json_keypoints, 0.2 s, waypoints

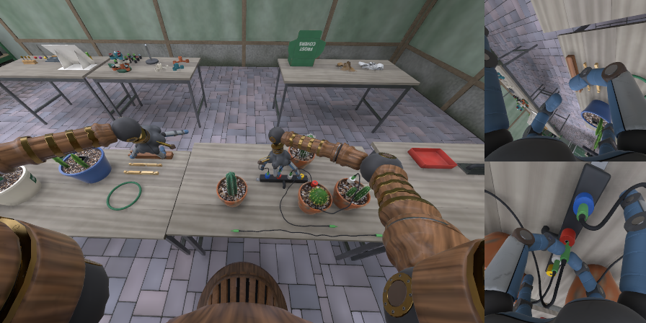R 691 -207 83, -10 -22 -97, 90 -43 0, 8, tips 0 -14 163, 116 0 177, 0 14 163, -115 0 177. L 684 435 309, 57 13 -81, -69 -48 -55, 25, tips 0 22 163, 144 0 159, 0 -23 163, -140 0 163. Base. Camera 114 4 889, 63 2 -77, 3 -100 0
{"right": {"points": [702.9, -181.2, 199.9, 678.2, -201.1, 83.3, 704.0, -213.2, 83.4], "thumb": [0.0, -13.7, 162.9], "index": [115.9, 0.3, 177.3], "middle": [0.2, 14.4, 163.0], "ring": [-115.3, 0.1, 176.7]}, "left": {"points": [615.8, 420.4, 407.0, 668.2, 424.5, 296.8, 699.3, 446.2, 321.8], "thumb": [0.0, 22.3, 162.8], "index": [144.0, 0.0, 159.5], "middle": [-0.5, -22.8, 163.2], "ring": [-140.0, -0.2, 162.7]}, "base": [0.0, 0.0, 0.000]}

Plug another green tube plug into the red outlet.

{"right": {"points": [701.4, -184.0, 198.0, 680.4, -205.7, 81.4, 698.5, -214.2, 81.5], "thumb": [0.0, -7.5, 158.7], "index": [116.4, 0.3, 176.9], "middle": [0.4, 4.4, 155.9], "ring": [-115.4, 0.1, 176.6]}, "left": {"points": [615.8, 420.2, 407.0, 668.1, 424.5, 296.7, 699.5, 446.3, 321.9], "thumb": [0.0, 22.2, 162.9], "index": [146.3, 0.0, 157.2], "middle": [-0.2, -23.2, 163.3], "ring": [-144.8, -0.2, 157.9]}, "base": [0.0, 0.1, 0.000]}
